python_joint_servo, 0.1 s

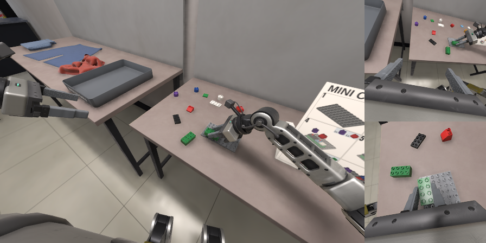R joints 38 33 -47 103 -118 66 -19, 476 -54 40, 27 58 -77, 91 -42 0, 30. L joints -19 52 55 127 -82 89 -19, 343 368 231, 60 -47 -65, -58 -81 6, 110. Torso joints 342. Base. Camera 119 15 456, 68 13 -72, 19 -98 0
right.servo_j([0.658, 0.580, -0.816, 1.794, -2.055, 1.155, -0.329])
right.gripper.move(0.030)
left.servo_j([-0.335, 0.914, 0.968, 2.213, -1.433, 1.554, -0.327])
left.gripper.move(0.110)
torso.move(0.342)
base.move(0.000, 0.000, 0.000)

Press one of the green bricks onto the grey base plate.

right.servo_j([0.655, 0.579, -0.817, 1.791, -2.057, 1.151, -0.331])
right.gripper.move(0.020)
